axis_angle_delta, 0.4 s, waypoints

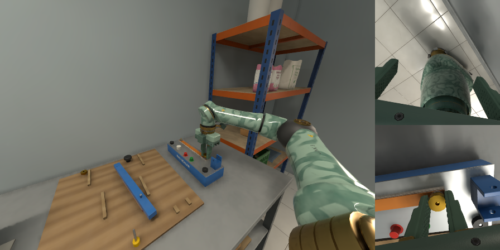R 514 -492 84, 1 0 -100, -99 12 -1, 22. L 331 350 63, -7 -1 -100, 49 -87 -3, 110. Base. Head -46 20. Camera 222 -67 422, 65 -67 -35, -72 -70 0

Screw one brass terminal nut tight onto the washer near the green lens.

right position: 0.0 -0.1 0.0; rotation: 0.01 0.00 -1.00 51.5; gripper: 0.0
left position: 0.0 0.0 0.0
base: 0.0 0.0 0.0
